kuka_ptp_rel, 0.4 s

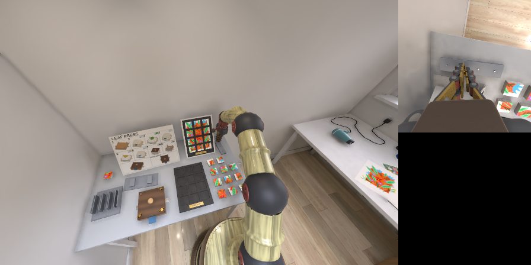R joints 3 40 29 61 3 44 62, 773 -26 57, 9 3 -100, -91 -40 -9, 2. Torso joints 253. Base. Camera 64 187 925, 68 -4 -73, -6 -100 0

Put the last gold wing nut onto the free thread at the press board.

PTP_REL {A1 -0.66, A2 -15.12, A3 3.91, A4 13.17, A5 -0.15, A6 -1.42, A7 -21.30}
GRIP(0.0)
